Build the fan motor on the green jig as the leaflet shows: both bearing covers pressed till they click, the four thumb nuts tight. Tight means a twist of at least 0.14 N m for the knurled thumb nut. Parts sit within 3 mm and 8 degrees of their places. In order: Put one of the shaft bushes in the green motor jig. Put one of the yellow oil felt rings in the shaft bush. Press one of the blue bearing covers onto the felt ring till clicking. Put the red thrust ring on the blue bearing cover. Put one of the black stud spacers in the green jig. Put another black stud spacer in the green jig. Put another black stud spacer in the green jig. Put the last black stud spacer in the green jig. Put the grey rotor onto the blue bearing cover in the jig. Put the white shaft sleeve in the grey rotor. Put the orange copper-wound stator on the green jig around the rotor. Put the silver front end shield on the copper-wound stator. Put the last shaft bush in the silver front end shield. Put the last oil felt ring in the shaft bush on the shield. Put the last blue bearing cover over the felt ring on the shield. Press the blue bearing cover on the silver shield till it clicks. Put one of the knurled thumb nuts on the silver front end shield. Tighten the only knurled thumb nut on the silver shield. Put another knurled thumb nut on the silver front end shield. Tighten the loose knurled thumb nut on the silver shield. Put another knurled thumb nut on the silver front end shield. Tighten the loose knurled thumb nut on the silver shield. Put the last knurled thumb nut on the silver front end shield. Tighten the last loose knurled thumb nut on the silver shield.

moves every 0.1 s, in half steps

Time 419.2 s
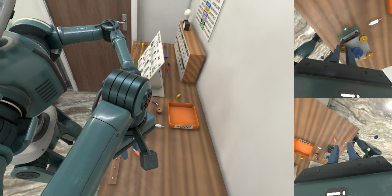C546 R495594289500600500424500435026e462566228 L491644364500600500562500422018e460574431

Re498498498 L500500500500612498500
L500500500500612498500
L500500500502610500500
L500500500502610500500
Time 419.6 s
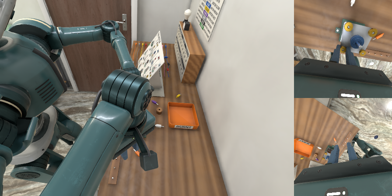C546 R495594289500600500424500435026e462565228 L491644364500600500485500401018e461575431

L498500500500612498500
L498500500500612498500
L498500500500612500500
L500500500500612500500
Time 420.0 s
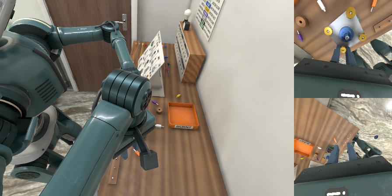C546 R495594289500600500424500435026e462565228 L491644364500600500424500435018e461576431

L500500500500612500500
L500500502500612498500
L500500502500612498500
L500500502502612498500
